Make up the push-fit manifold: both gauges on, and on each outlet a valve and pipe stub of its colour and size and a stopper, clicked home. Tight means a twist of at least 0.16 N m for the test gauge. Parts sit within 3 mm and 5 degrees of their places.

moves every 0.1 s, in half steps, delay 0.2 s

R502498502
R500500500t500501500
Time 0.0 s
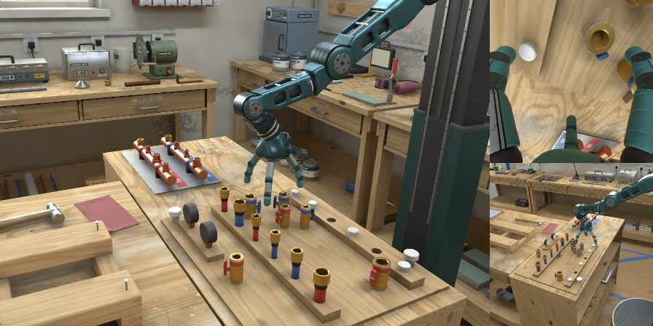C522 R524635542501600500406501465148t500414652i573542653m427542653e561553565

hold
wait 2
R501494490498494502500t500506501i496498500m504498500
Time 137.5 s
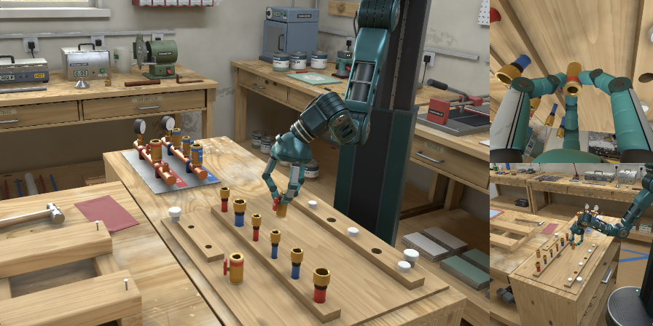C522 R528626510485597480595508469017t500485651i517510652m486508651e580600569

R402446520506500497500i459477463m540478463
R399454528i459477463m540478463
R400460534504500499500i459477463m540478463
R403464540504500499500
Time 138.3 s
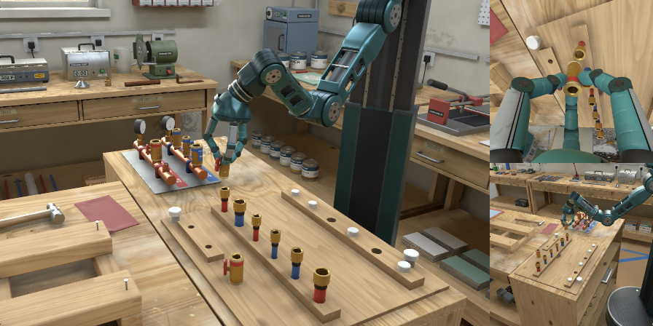C522 R490605520488598486595508470017t500485650i517510652m487508651e555584562

R413474567502502500500i459478463m540478463
R417474570i459478463m540479463
R422476574500502500500i459478463m540479463
R424476579i459478463m540479464
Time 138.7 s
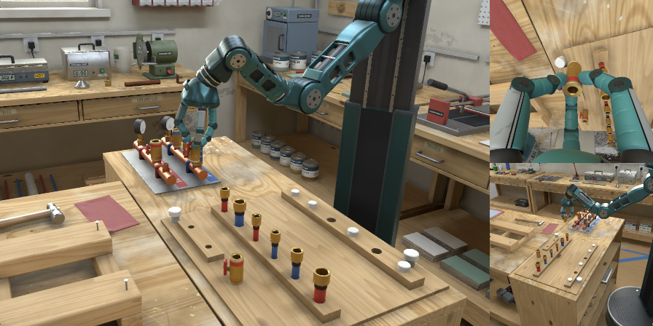C522 R472600532489599487595507470017t500485651i517510652m487508651e543576567

R427478583500502500500i459478463m540479464
R431478586498504500500i459478463m540479464
R436478588i459478462m541479463
R440480591498504502500i459478462m541479463
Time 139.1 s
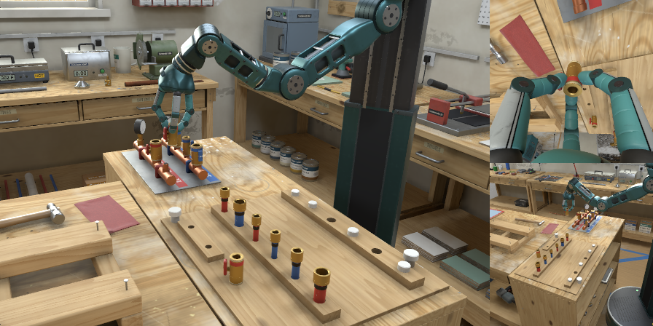C522 R455596548489599488595507469017t500485651i517510652m487508651e532569575

R445482595498504502500i459478462m541479463
R449482598498506502500i458478462m541479463
R452480600496506503500i458478462m541479463
R456482601496506503500i458478462m541479463
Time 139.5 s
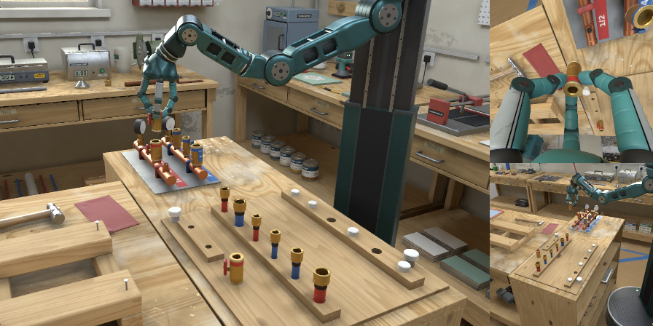C522 R443592566489598487594506466017t500485651i517510652m487508651e524561585

R462484604496506503500i458478462m541480463
R467484606496506503500i458478462m541480463
R470486605497508505500i458478462m541480463
R479488594i458478462m541480463
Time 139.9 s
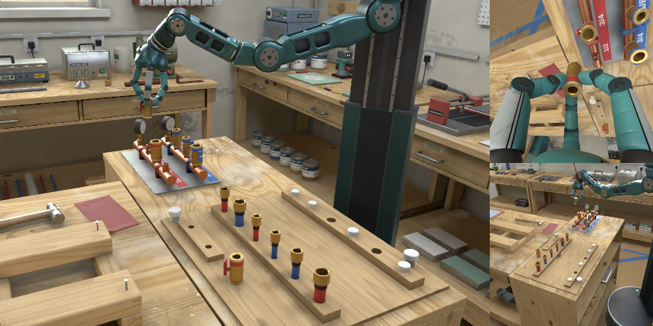C522 R433588587487598485592506462016t500485651i517510652m487508651e519554597

R485494579498506502500i458478462m541480464
R490496556498504502500i458479462m541480464
R495500537498504502500i458479462m541480464
R499500518t500529481i458479462m541480464
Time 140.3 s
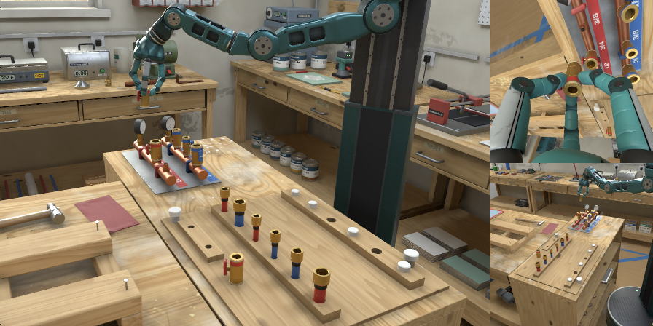C522 R428586607484597483590507458016t500485651i517510652m487508651e516548608

Ri458479462m541480464
Ri458479462m541480464
Ri458479462m541480464
Ri458479462m541480464
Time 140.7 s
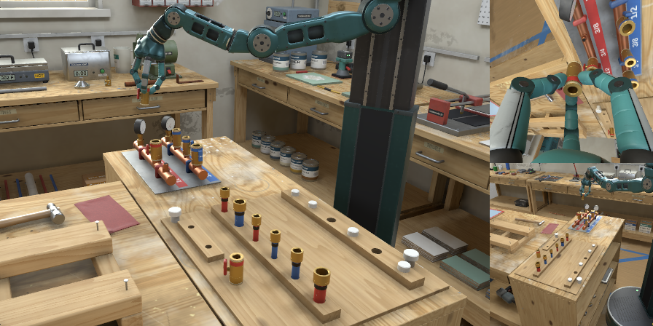C522 R427587612483597483590508456017t500485651i517510652m487508651e516548611

R500508500i458479462m541480464e500504500
R500522500i458479462m541480464e500518500
R500538500i458479461m541480463e500534500
R500550500i458479461m541480463e500546500
R500548500i458479461m541480464e500546500
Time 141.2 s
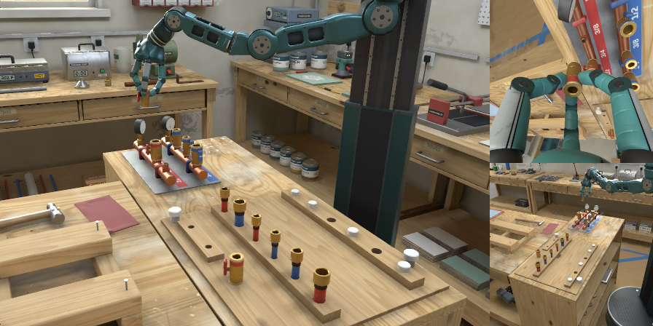C522 R427590612483597483590508456017t500485651i517510652m487508651e516549611

R500542500i458479461m541480464e500542500
R500538500i457479461m541480463e500540500
R502538500i457479460m541481463e500540500
R502536500i457479460m541481463e500538500
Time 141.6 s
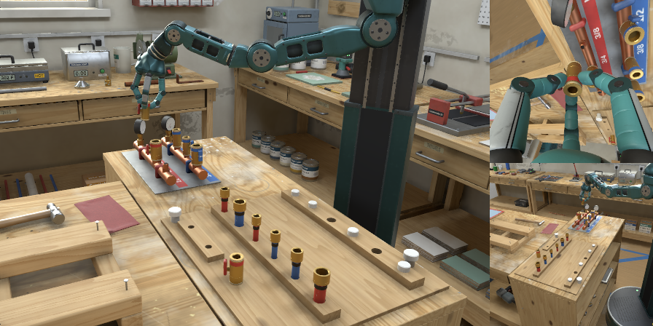C522 R427600612483597483590508456017t500485651i517510652m487508651e517558611

R502534500i457479460m541481463e500536500
R500532500i457479460m541481463e498532500
R500532500i457479460m541481463e498534500
R500528500i457479460m541481463e498534500
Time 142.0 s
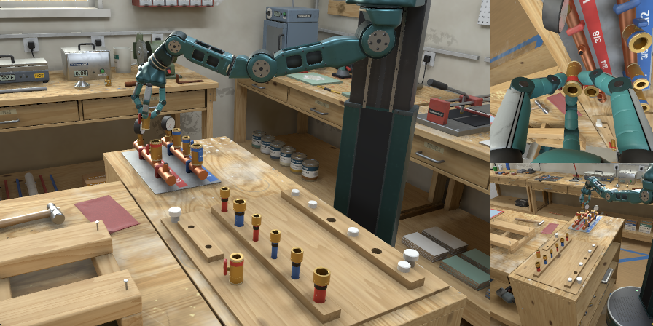C522 R427607612483597483590508456017t500485651i517510652m487508651e517566611

R502516500i457479460m542481463e498526500
Rt500528482i457479460m542481464e498512500
Ri457479460m542481464
Ri457479460m542481463
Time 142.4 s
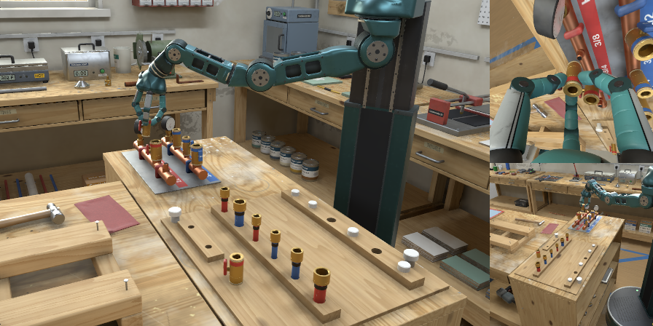C522 R427612612483597483590508456016t500485651i517510652m487508651e516573611

Ri457479460m542481463
Ri457479460m542481464
R500498488500498500500i457479459m542481463
R500492474500496498500i457479459m542481463
R501484451502492498500i457479459m542481463
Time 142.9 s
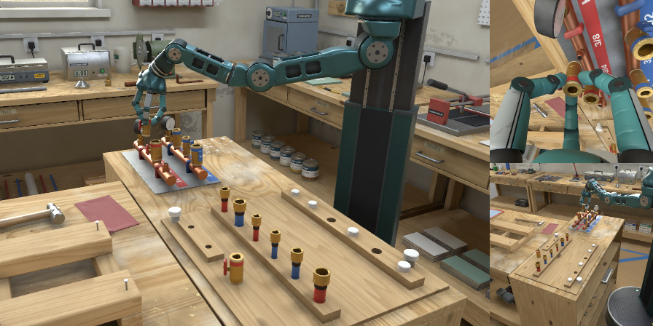C522 R427612612483597483590508456017t500485651i517510652m487508651e516573611

R501478437502490498500i457479459m542481463
R505476419502486498500i457479459m542481463
R509472406502484498500i457479459m542481463
R513470395502482498500i457479459m542481463
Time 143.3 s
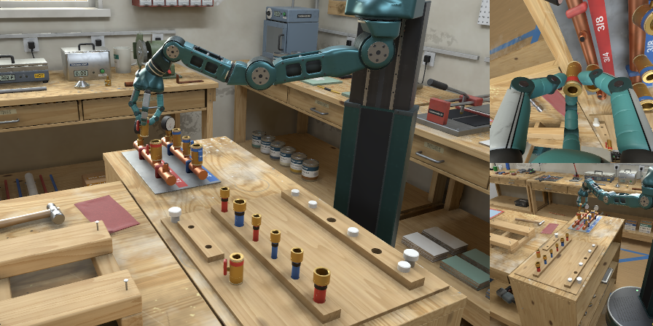C522 R427609601486597483592506462016t500485651i517510651m487508651e516571606

R515470395504482497500i457479459m542481463
R520472396503482495500i457479459m542481463
R522472398501482496500i457479459m542481463
R528472399501482496500i457479458m542481463
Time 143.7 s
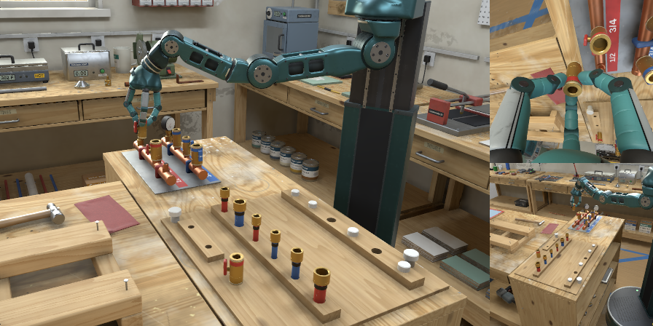C522 R430603580490598483596505474016t500485651i517510651m487508651e516567596

R530472399502482498500i457479458m542481463
R534476400502482498500i457479459m542481463
R539476402502482498500t500528483i457479459m542481463
R543478403504482497500i456479459m542481463
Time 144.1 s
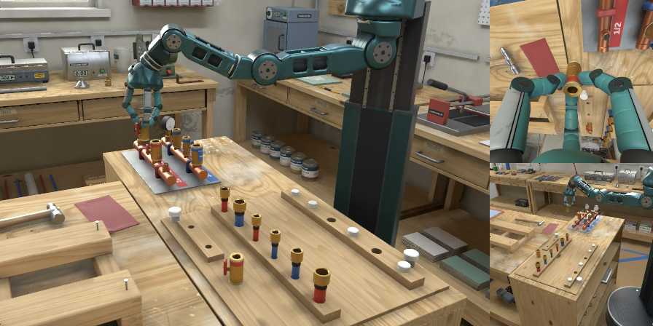C522 R436598559494598484599503486016t500485651i516509651m487508651e517562585

R545480403504482497500i456479458m542481463
R549484404503482495500i457479458m542481463
R551486406501482496500i457479458m542481463
R554492412502482498500i456479458m542481463
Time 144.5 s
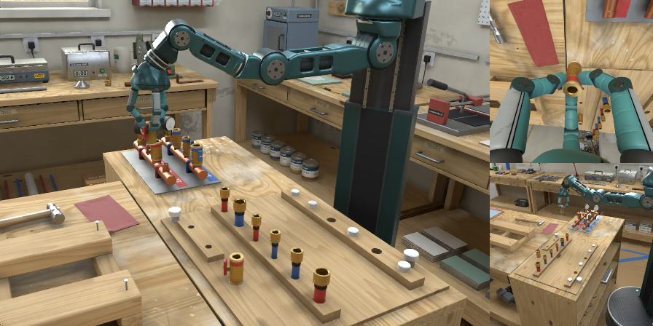C522 R445594539498599486600502499017t500485651i516509651m487508651e520560574

R555500415502484500500i456479458m542481463
R549514430504486497500t500528482i456479458m542481463
R539524448502488498500i456479458m542481463
R526526470i456479458m542481463
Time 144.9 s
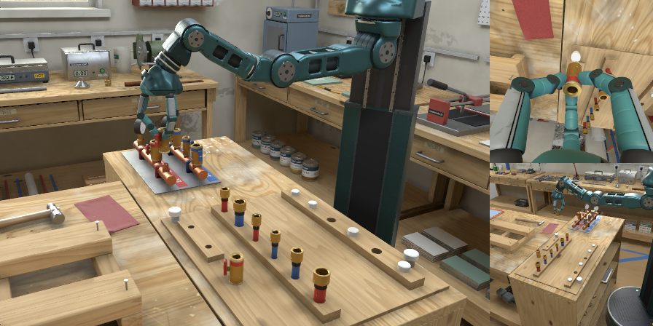C522 R456593522501599488599500511017t500485651i516509651m487508651e525559564

R512524486i456479458m542481463
R504514497500500500500i456479458m542481463
Ri456479458m542482463
Ri456479458m542482463
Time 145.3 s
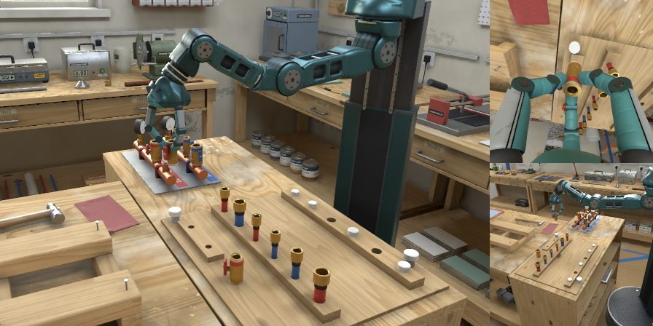C522 R461598516502599488599499515017t500485651i516509651m487508651e528564560

Ri456479458m542482463
Ri456479458m542482463
Rt500527483i456479458m542482463 B500500496
Ri456479458m542482463 B500500485
R500500500i456479458m542482463 B500500469
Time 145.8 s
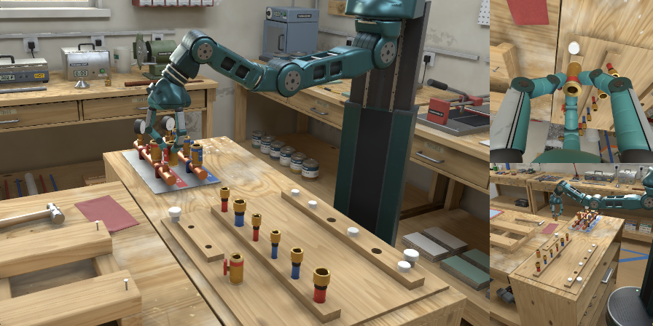C522 R461599516503599489599499515017t500485651i516509651m487508651e529564560

R498500502i456479458m542482463 B500500454
R497500505i456479458m542482463 B500500442
R497498507i456479458m542482463 B500500432
Ri456479457m542482463 B500500425
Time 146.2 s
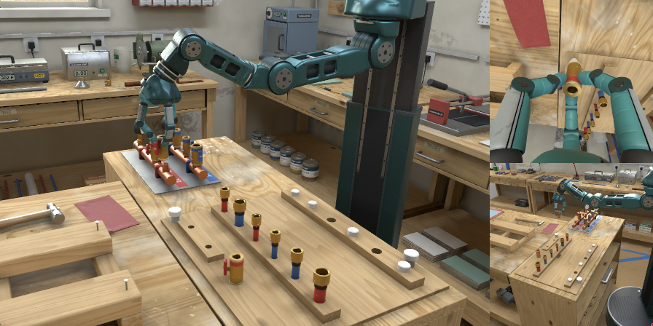C522 R451599530501599488600499506017t500484651i516509651m487508651e524564566

Ri456479457m542482463 B500500422
Ri456479457m542482463 B500500422
Ri456479457m542482463 B500500425
Ri456479457m542482463 B500500430
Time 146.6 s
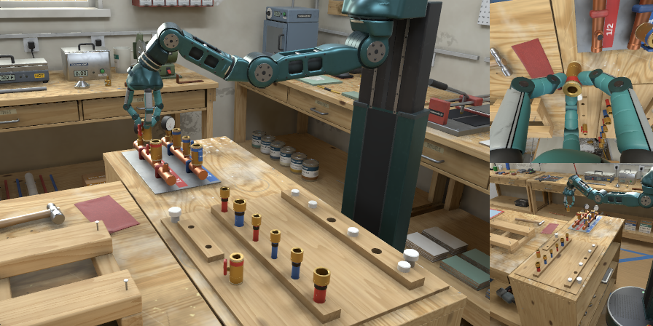C522 R435599567499599488599499485017t500484651i516509651m487508651e514564585

Ri456479457m542482463 B500500439
Ri456479457m542482463 B500500450
R502498498i456479457m542482463 B500500463
R501498496i456479457m542482463 B500500477
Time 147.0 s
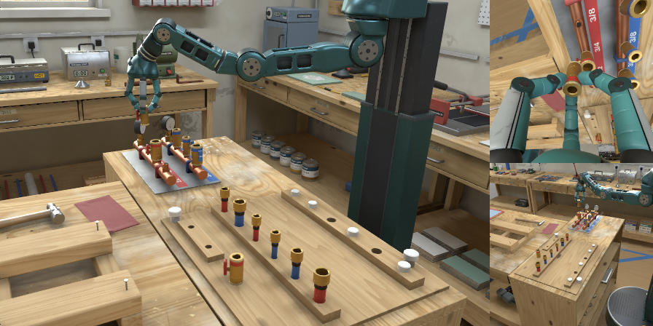C522 R427599601497599488594499466017t500484651i516509651m487508651e508564605

Ri456479457m542482463
R501500494i456479457m542482463
Ri456479457m542482463
Ri456479457m543482463
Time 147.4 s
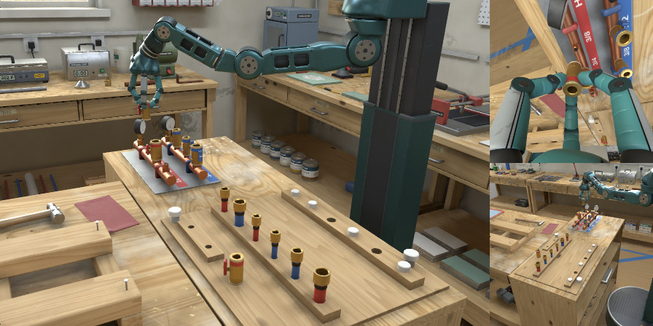C522 R426599611496599489592499461017t500484651i516509651m487508651e507564612

Ri456479457m543482463
Ri456479457m543482463
Ri456479457m543482463
Ri456479456m543482463
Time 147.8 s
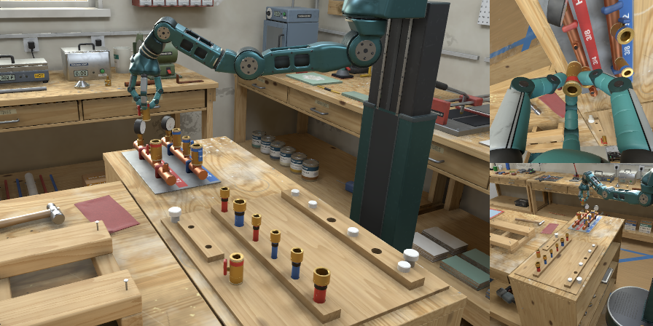C522 R426599610496599489592499461017t500484651i516509651m487508651e507564612

Ri456479456m543482463
Ri456479456m543482463
Ri456479456m543482463
R500510502i456479456m543482463
R498528502i456479456m543482463
R499546504i456479456m543482463
R499558504500502500500i456479456m543482463
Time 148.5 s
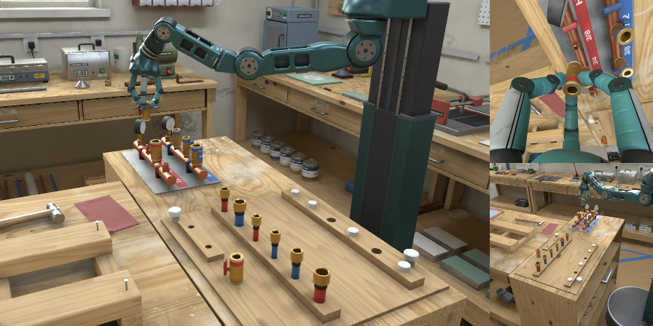C522 R426599610496599489592499461017t500484651i516509651m487508651e507565612

R499552504i456479456m543482463
R500536502i456479456m543482463
R500518502i456479456m543482463
Ri455479456m543482463
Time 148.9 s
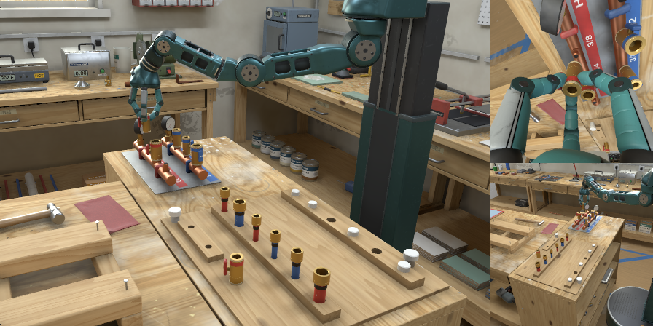C522 R426610611496599489592499460017t500484651i516509651m487508651e508570612

Ri455479456m543482463
Ri455479456m543482463
Ri455479456m543482463
R502506498i455479456m543482463
R503518495500500502500t500526484i455479456m543482463
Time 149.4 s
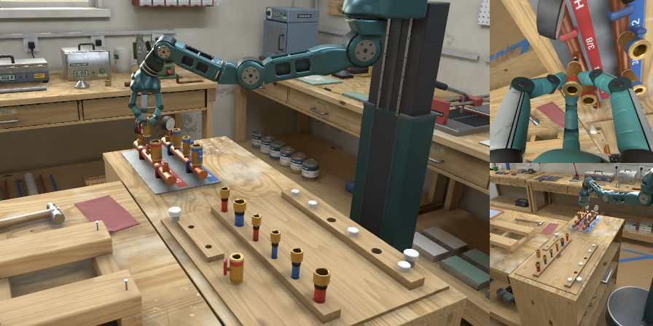C522 R426612612496599489592499460017t500484651i516509651m487508651e508572612

R505528495i455479456m543482463
R504528497501500504500i455479456m543482463
R502524500i455479456m543482463
R502520500i455479456m543482463
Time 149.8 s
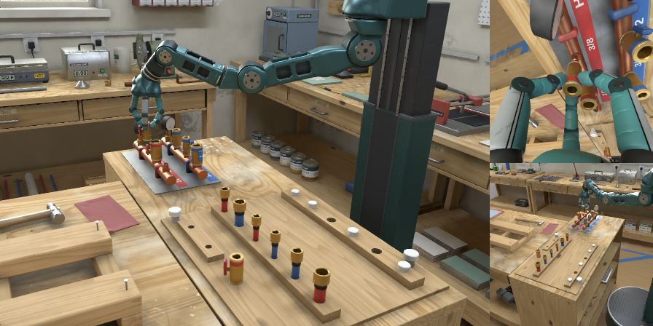C522 R426617611495599489592500460017t500484651i516509651m487508651e509575612

R500516500i455479456m543482463
R500516500i455479456m543482463
R500518500i455479456m543482463
R502522500i456480458m543482463
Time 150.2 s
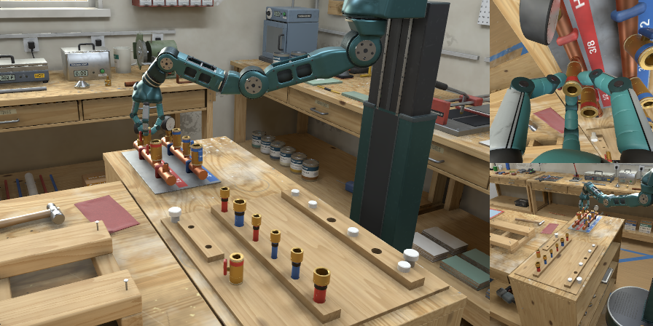C522 R426621611494599489592501460017t500484651i516509651m487508651e510579612

R500526500i457480459m543482463
R500534498i457481461m543483464
R498538498i456480458m543483463
R500544498i457481461m542483464
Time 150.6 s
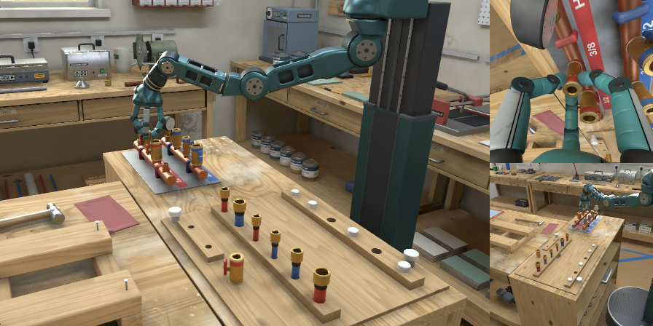C522 R427624611493599489592502460017t500484651i516509651m487508651e511580612

R500544498t500531478i461478466m540477463
hold
R498526498
R498514500
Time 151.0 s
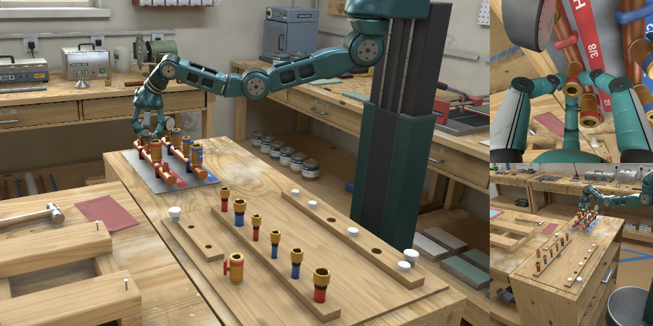C522 R427625611492599489592503460016t500485651i516509650m487508651e511581612

R498506500
R500498500
R500494500
hold
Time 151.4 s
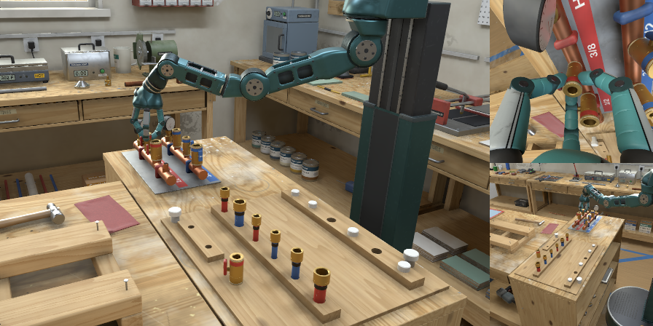C522 R427625611494599489592501460016t500485650i517510651m487508651e511581612

R500496500500500500500
hold
hold
R500498500t500528482i463479470m537479468
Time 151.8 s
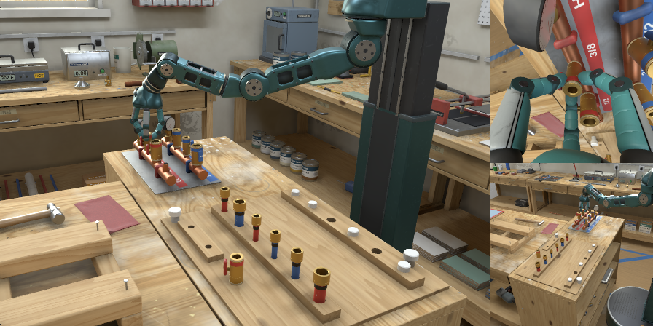C522 R427625611494599489592501460016t500485650i517510651m487508651e511581612

R500500500t500514493i481489490m519489489
R500502500t500499500i499500500m501500500
Rt500499500i501500500m499500500
Rt500499499i501501499m499500499
R498500500t500499499i501501499m499500499
R498488500t500497499i503501499m498501499
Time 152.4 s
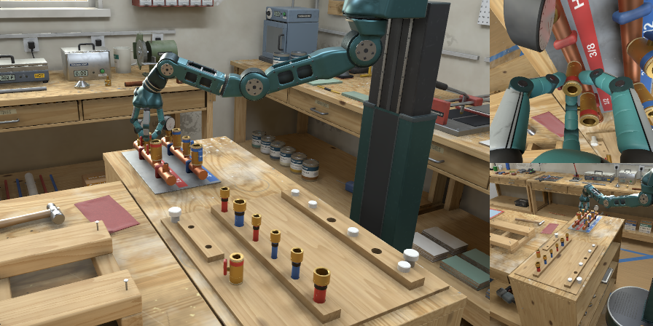C522 R427625611494599489592501460021t500483651i518510652m485509652e511580612

R499470496t500488501i509505500m489506500
R498452486502496502500t500479501i514508501m482510500
R496444468503490504500t500485502i511507502m486508501
R492448441503482508500i506503501
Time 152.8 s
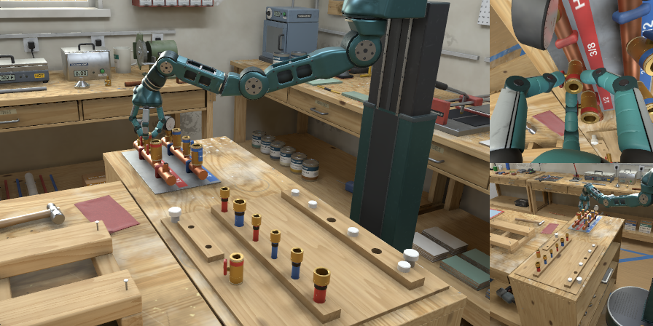C522 R426622611494599489592501460028t500478650i521512651m482510651e511579612

R488460413503474510500
R488474399506470511500
R491480394504470514500
R495484394504470514500
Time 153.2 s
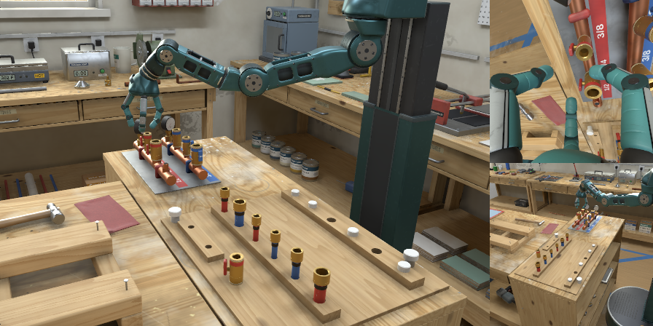C522 R425612600491599490595506471057t500463652i532518653m468518652e510576606

R499486393504470514500
R503488395504470514500
R505490394502472516500
R509492394502472516500
